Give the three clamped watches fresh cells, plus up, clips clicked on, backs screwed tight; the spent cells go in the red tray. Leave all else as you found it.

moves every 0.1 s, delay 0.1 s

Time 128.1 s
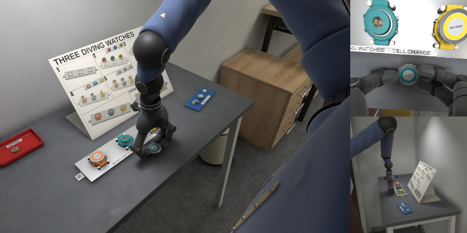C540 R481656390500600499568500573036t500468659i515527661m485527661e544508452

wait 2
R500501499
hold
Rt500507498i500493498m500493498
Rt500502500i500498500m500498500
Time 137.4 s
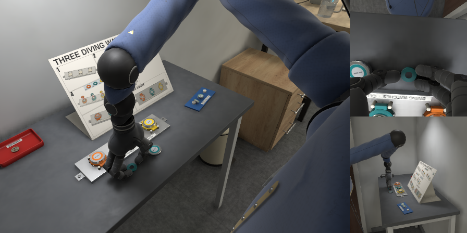C540 R464658371500600500432500427027t500473658i515523660m485524660e522529451

hold
Ri500501500m500501500
hold
Rm500499500
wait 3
R501500499
hold
Ri500500501
hold
hold
R500497498
R500494498i500499501
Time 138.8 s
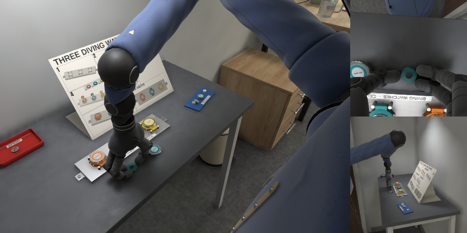C540 R464658371500600500432500427027t500473658i515524660m485523660e522528451

R500488499i500501500m500501500
R501483499i500500499
R500478501t500501500
R498476504e512485501
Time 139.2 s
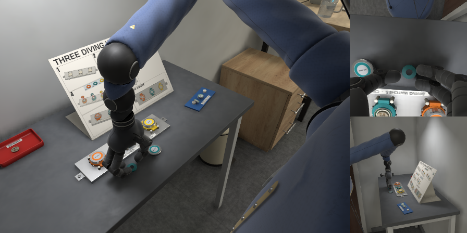C540 R464653372500600500432500427028t500473658i515524660m485524660e525525451

R496478509e514485502
R495483514
R493488521
R490493527
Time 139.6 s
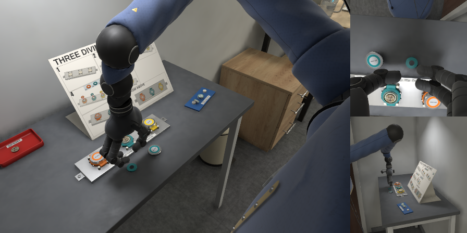C540 R462644377500600500432500427027t500474658i515524660m485524660e531520452

R488498533
R487501536e515504509
R490503530
R493506520
